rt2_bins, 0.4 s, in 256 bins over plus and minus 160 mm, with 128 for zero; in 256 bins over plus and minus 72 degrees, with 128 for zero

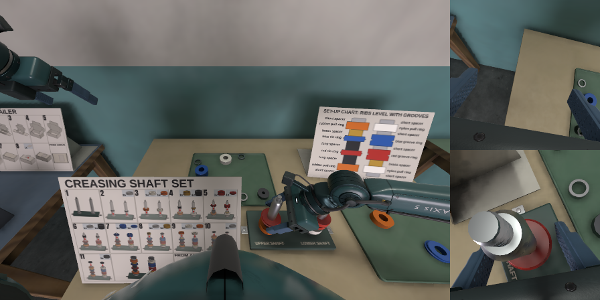R 321 -135 922, 10 57 -81, 98 -17 0, 71. L 502 409 1197, 61 0 -79, 0 -100 0, 110. Base. Head 0 41. Camera 113 0 1362, 75 0 -66, 0 -100 0

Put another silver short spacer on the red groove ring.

0 127 124 188 129 128 128 91 128 128 128 128 128 128 0 128 128 128 128 128
